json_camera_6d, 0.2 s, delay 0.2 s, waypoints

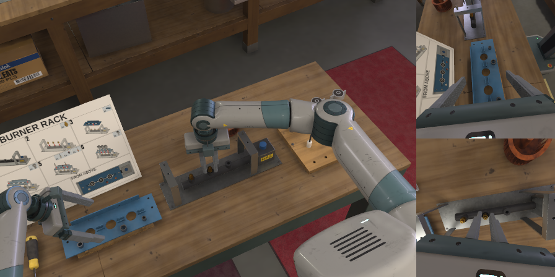R 6 94 1329, 7 62 78, 99 -12 1, 23. L -337 241 1216, 57 31 76, 40 70 -59, 120. Base. Camera 1162, -6 -62 -78
{"right": {"position": [0.006, 0.094, 1.329], "rotation": [-0.106, -0.777, 0.620, 0.992, -0.125, 0.014], "gripper": 0.023}, "left": {"position": [-0.337, 0.241, 1.216], "rotation": [0.721, -0.638, -0.272, 0.401, 0.703, -0.587], "gripper": 0.120}, "base": [0.000, 0.000, 0.000]}

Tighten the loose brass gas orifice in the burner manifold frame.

{"right": {"position": [0.006, 0.095, 1.328], "rotation": [-0.928, -0.253, 0.273, 0.367, -0.749, 0.552], "gripper": 0.023}, "left": {"position": [-0.337, 0.240, 1.216], "rotation": [0.727, -0.629, -0.275, 0.396, 0.712, -0.580], "gripper": 0.120}, "base": [0.001, 0.001, 0.000]}
